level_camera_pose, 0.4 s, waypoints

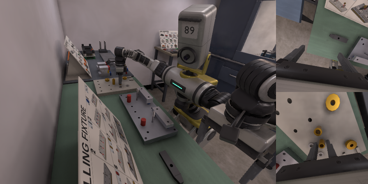R -102 423 874, 0 100 0, -4 0 100, 28. L 223 294 212, 0 100 0, -47 0 88, 110. Base. Camera 449, 3 50 87, 100 -6 0
R475606468500600500496500600028 L556574303500600500453500588110 B500500500

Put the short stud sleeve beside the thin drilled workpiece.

R475607468500600500496500600028
